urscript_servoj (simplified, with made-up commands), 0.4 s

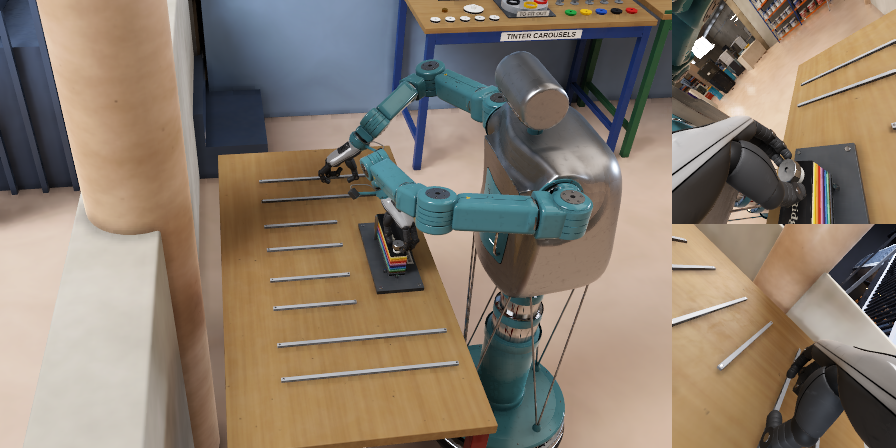R joints 89 70 -92 116 52 -58 58, 509 -321 85, 0 0 -100, 100 0 0, 32, tips 15 14 109, 16 79 110, 6 43 74. L joints 98 -5 -99 73 109 -115 -152, 401 15 109, 0 0 -100, 61 -79 0, 35, tips 16 -22 125, 21 -72 126, 5 -72 126. Torso joints 298. Base. Camera 819 1476 1333, -13 -78 -61, -99 15 2
right: servoj([1.5466, 1.2291, -1.6131, 2.0245, 0.9014, -1.0138, 1.0054])
right: rq_move(169)
right: set_thumb([0.015, 0.014, 0.109])
right: set_index([0.016, 0.079, 0.110])
right: set_middle([0.006, 0.043, 0.074])
left: servoj([1.7076, -0.0901, -1.7235, 1.2675, 1.9060, -2.0109, -2.6570])
left: rq_move(161)
left: set_thumb([0.016, -0.022, 0.125])
left: set_index([0.021, -0.072, 0.126])
left: set_middle([0.005, -0.072, 0.126])
set_torso([0.298])
set_base([0.000, 0.000, 0.0000])

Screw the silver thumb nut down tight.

right: set_index([0.015, 0.080, 0.110])
left: servoj([1.7699, -0.0888, -1.7326, 1.2773, 1.9687, -2.0148, -2.6563])
left: set_thumb([0.015, -0.022, 0.125])
left: set_middle([0.004, -0.072, 0.126])
set_base([0.000, 0.000, -0.0001])
